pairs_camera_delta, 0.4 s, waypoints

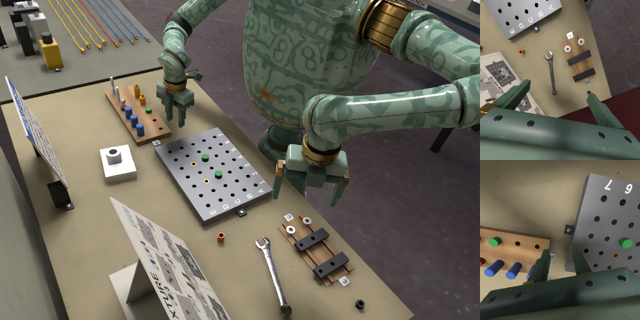R -205 -127 1162, -11 72 69, 83 45 -34, 38. L 136 76 771, -9 71 70, 99 13 -1, 110. Base. Camera 1681, 10 -71 -69

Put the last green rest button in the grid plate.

R: position x=-103 y=-68 z=+86 rotation rx=+1.4 ry=-4.9 rz=-4.7 | L: position x=+0 y=+0 z=+0 rotation rx=+0.0 ry=+0.0 rz=+0.0 | base forward=+0 left=+0 turn_left=+0.0
